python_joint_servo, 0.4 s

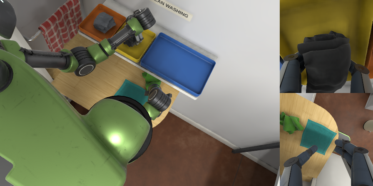R joints 11 -17 133 25 -85 143, 391 -238 303, 0 -1 -100, -87 -50 0, 45, tips 0 -32 146, 12 30 147, -12 30 147. L joints -26 37 74 -43 -109 -94, 644 26 365, 5 -2 -100, 28 96 -1, 48, tips 0 33 146, 12 -32 147, -12 -32 147. Torso joints 837. Base. Camera 15 -260 1284, 37 9 -93, 50 -86 11
right.servo_j([0.200, -0.291, 2.324, 0.435, -1.479, 2.504])
right.gripper.move(0.045)
right.move_thumb(0.000, -0.032, 0.146)
right.move_index(0.012, 0.030, 0.147)
right.move_middle(-0.012, 0.030, 0.147)
left.servo_j([-0.451, 0.643, 1.293, -0.742, -1.911, -1.649])
left.gripper.move(0.048)
left.move_thumb(0.000, 0.033, 0.146)
left.move_index(0.012, -0.032, 0.147)
left.move_middle(-0.012, -0.032, 0.147)
torso.move(0.837)
base.move(0.000, 0.000, 0.000)

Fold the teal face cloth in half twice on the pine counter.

left.servo_j([-0.458, 0.643, 1.294, -0.743, -1.916, -1.644])
left.gripper.move(0.059)
left.move_thumb(0.000, 0.039, 0.146)
left.move_index(0.012, -0.037, 0.147)
left.move_middle(-0.012, -0.038, 0.147)
